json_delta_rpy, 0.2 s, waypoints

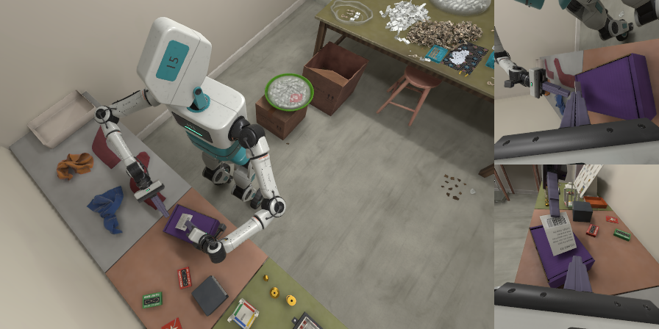R 495 15 129, 31 72 -62, 92 -40 0, 0. L 471 155 173, -10 -82 -56, -11 57 -82, 0. Base. Camera 473 574 1280, -32 -29 -90, -55 83 -7

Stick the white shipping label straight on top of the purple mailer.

{"left": {"position": {"x": -0.2, "y": 0.3, "z": -0.4}, "rotation": {"roll": -0.1, "pitch": 0.1, "yaw": 0.1}}}
